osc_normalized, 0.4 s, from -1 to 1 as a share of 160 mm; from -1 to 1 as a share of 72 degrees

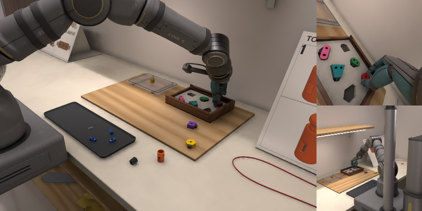R 609 -229 793, 0 0 -100, 98 22 0, 8, tips 13 25 104, 13 54 105, 5 38 53. Base. Camera -45 -607 1165, 64 61 -47, 70 -72 1

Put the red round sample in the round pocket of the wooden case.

[0.000, 0.000, 0.000, 0.000, 0.000, 0.000, 0.78, -0.005, -0.085, 0.027, -0.012, 0.087, 0.025, 0.000, 0.000, 0.000, 0.000, 0.000, 0.000]
